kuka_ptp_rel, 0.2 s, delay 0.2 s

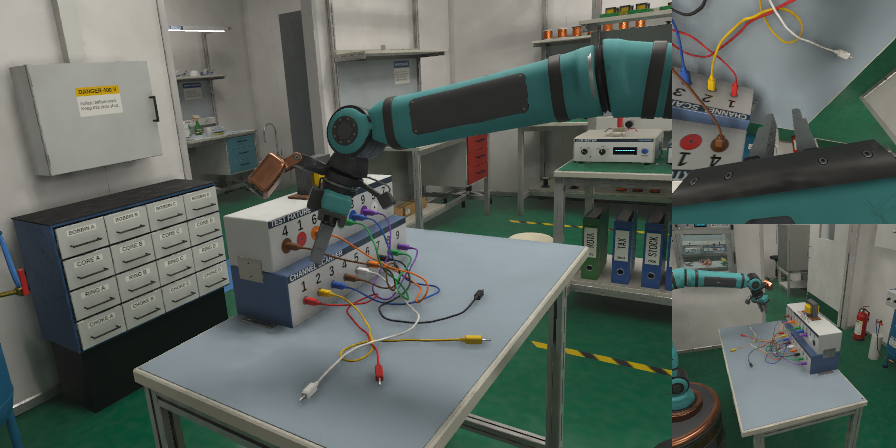R joints -15 -7 106 12 61 -34, 627 190 186, 29 27 -92, -70 72 -1, 24. Camera -41 804 481, 68 -68 -26, -72 -69 -9

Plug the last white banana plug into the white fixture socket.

PTP_REL {A1 -1.85, A2 1.25, A3 1.32, A4 4.40, A5 2.50, A6 -14.81}
